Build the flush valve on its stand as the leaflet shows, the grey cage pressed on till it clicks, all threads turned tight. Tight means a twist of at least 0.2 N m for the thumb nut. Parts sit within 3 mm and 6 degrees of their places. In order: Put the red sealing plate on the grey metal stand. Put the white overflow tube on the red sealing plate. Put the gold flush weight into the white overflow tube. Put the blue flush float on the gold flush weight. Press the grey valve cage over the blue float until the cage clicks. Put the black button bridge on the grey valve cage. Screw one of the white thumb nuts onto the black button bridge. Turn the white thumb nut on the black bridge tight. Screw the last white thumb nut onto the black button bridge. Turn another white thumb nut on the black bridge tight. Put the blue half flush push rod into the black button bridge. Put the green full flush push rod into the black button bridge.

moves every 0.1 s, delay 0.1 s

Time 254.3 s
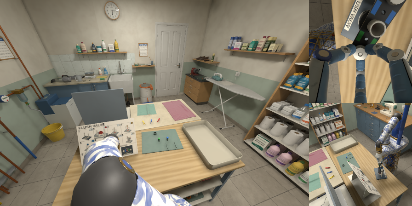C530 R441662322488599496522506597020t500482646i515509646m483510646e478553264

hold
R500501500500522499500e493504489
R500501500500545499500
R499502499500554499500
R499502500500556500500e485514473
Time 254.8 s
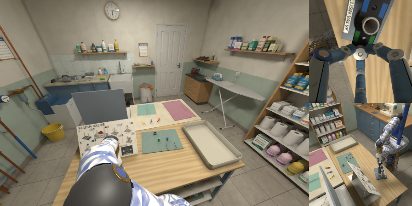C530 R441662322488599500551506586020t500482646i515508646m484510646e476555260

R499502500500555500500
R499502500500556499500
R500503500500555499500e478527473
R500503500500556499500t500509496i487495494m512492493
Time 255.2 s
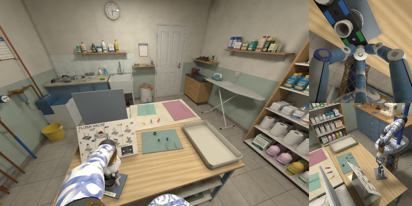C530 R441662322492599509597506522020t500482646i515508646m484510646e469561249

R500503500500556499500
R500503501500555499500
R500503501500555499500e479534489
R500503501500552499500t500507497i491496496m510494495
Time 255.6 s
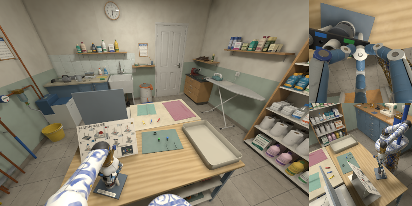C530 R441662322500599512583507444020t500482646i515509646m483510646e461573241

R501503501500533499500t500502499i497498499m504498499
R501503501500513499500t500499500i501500500m500500501
Rt500498500m499500500
Rt500498500i502501500m499501500
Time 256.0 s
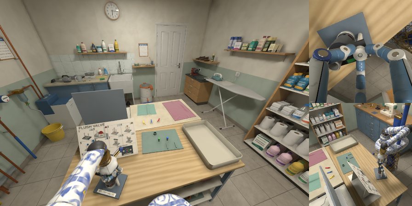C530 R441662322507599511546506411022t500481646i516509646m482510646e456581239

Rt500498500i502501500m498501499
Rt500498500i502501500
R501499500499496500500
R500498500494478503500
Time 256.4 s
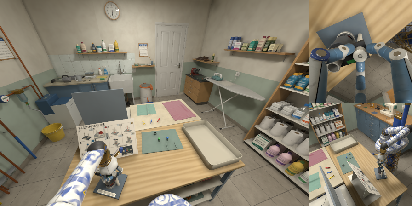C530 R441663322507599511546506411027t500479646i518510646m481511645e456581239

R500497500490458505500
R500496501492448503500t500499500i502501500m500500501e514472523
R500495500497446501500e514478515
R500496499500446500500t500499501e514481510
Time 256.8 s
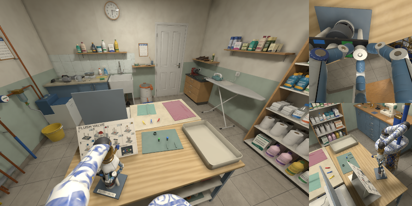C530 R440662322500600502584501445029t500478646i519510646m480512646e460572247

R500497500500447500500t500499501i501501501e514482511
R500499501500447500500
R500500500500447500500
R501501500500446500500e512486512
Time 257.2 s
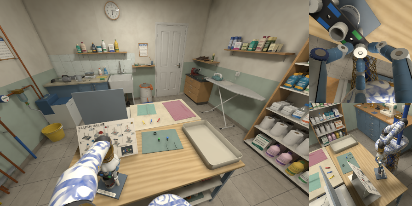C530 R441661322500600501597500522031t500477647i520512647m480512646e466564252

R500502500500446500500t500503500i497498500m502499501
R500502500501446500500t500505500i495497500m504498501
R500501501501451500500t500506500i495497500m504497500
R501501500500470500500t500506500i495497500m505497500
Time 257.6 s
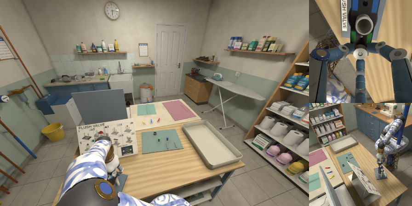C530 R441662322500600502551499586027t500479647i518510647m481511647e472558258

R500501500500493500500t500500499i499499499m505497499
R501501500500521500500t500504498i495497498m505498498e493506493
R500501500499543500500t500509496i490494495m509495495
R499500500499552500500t500513495i485492492m512493493
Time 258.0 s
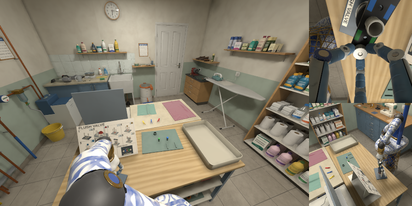C530 R441662322500600502539499592022t500480647i517509647m485509647e473557259

R500500500500554500500i484491492m513491493e486515485
R500500500500554500500t500512495i485491492
R500500500500553500500i486491492
R500500501500554501500m512491493e485517486
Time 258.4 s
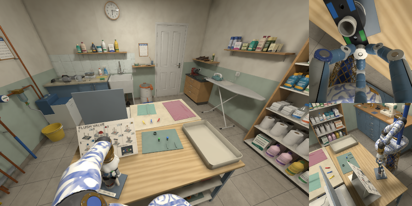C530 R441662322500600501593500537020t500482647i516509647m485509647e467563253

R500499500500554500500
R500500500500553500500
R500500501500553500500
R500499500500555500500e488520490
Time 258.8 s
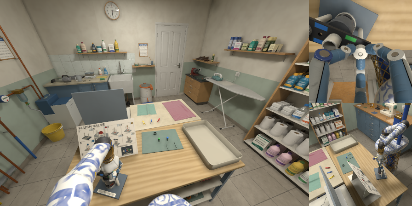C530 R441662322500600502591501460020t500482647i515510647m485509647e461570248

R500499500500551500500t500509496i489493495m509493495
R500499500500531500500t500503499i496497499m503498499
R501499501500507500500t500499500i501500500m499500500
R501498501500479500500t500499500m499500500
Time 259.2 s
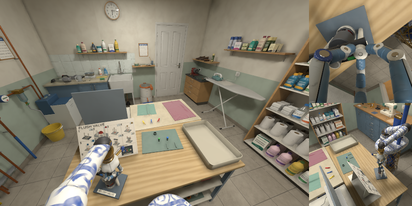C530 R440662322500600502546502411021t500481647i516510647m485509647e457577244

R501497500500458500500t500498499i501501499m499500499e508486506
R500497500500448500500t500498499i502501499m499501499
R500497500500445500500t500496500i504502500m497503500
R500497500500445500500m497502500
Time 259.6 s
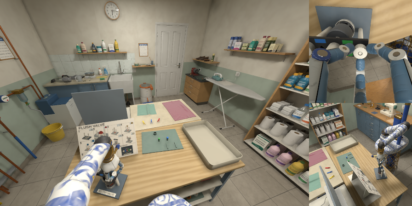C530 R441661322500600502583501445025t500479647i517511647m482510647e460572247

R501498500501446500500t500498500i502501500e513483510
R500499500501446500500
R500501500501446499500
R500502501500446499500
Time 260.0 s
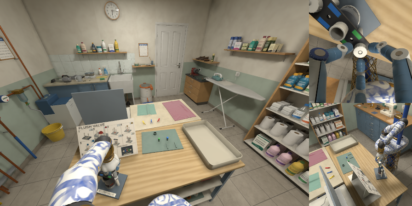C530 R441661322500600502597500522032t500476647i520512647m480512647e466564252

R500502500500447500500t500503500i498498500m503498500e512488514
R501502500500446500500t500505500i496497500m505497500
R501502500501450500500t500505500i496497500
R500502501500469500500t500505500i495497500m505497500
